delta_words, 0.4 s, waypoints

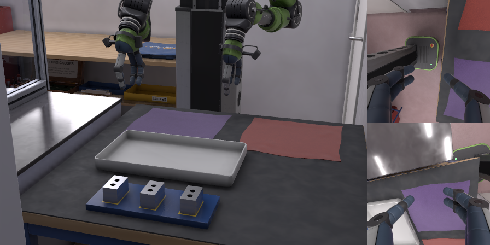R -160 372 1378, 2 99 -11, 40 9 91, 57, tips 0 -38 146, 12 36 147, -12 36 146. L 148 410 1481, -1 98 20, -35 19 -92, 57, tips 0 38 146, 12 -36 146, -12 -36 146. Base. Camera 493, 0 34 94, 100 0 0

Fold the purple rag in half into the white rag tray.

R right 39 down 34 near 14 tipaway 5 ccw 6 tipleft 1t500500500i500500500m500500500 L left 54 down 3 near 133 tipnear 8 ccw 3 tipright 1 open 1t500500501i500500500m500500500 B500500500
